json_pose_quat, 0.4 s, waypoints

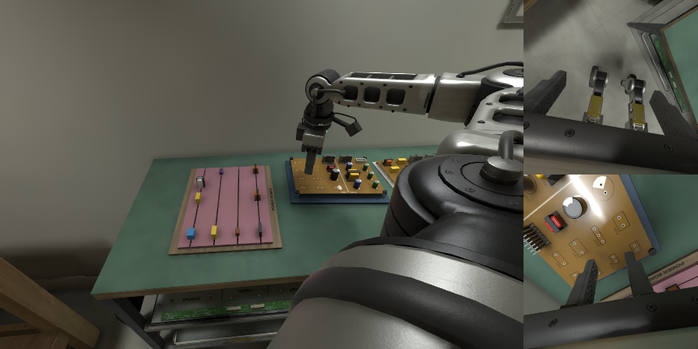R 310 -528 901, 0 0 -100, -37 93 0, 36. L 388 113 1022, 0 0 -100, 0 -100 0, 110. Base. Head -50 40. Camera 95 -65 1276, 49 -59 -64, -77 -64 0
{"right": {"position": [0.310, -0.528, 0.901], "rotation": [0.001, -0.190, 0.982, 0.000], "gripper": 0.036}, "left": {"position": [0.388, 0.113, 1.022], "rotation": [0.000, -1.000, -0.001, 0.000], "gripper": 0.110}, "base": [0.000, 0.000, 0.000], "head": [-0.874, 0.691]}

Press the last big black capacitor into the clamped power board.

{"right": {"position": [0.394, -0.451, 0.897], "rotation": [-0.001, 0.028, 1.000, 0.000]}}
